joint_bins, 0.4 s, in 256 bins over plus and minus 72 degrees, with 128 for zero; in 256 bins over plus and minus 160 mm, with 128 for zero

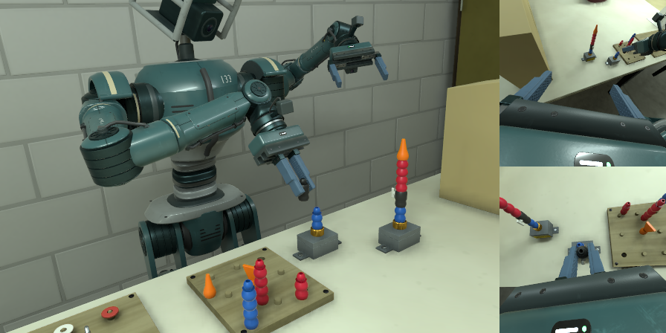R joints 82 12 -79 113 -134 99 82, 458 39 1128, 63 10 -77, 17 -98 1, 20. L joints 91 136 -56 135 -45 62 -28, 264 383 1291, 75 -35 -56, -47 -88 -8, 110. Torso joints 494. Base. Camera 1020 -380 1388, -84 46 -29, 50 87 -7

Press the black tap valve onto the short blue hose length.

128 126 128 128 128 129 129 0 128 128 128 128 128 128 128 255 128 128 128 128
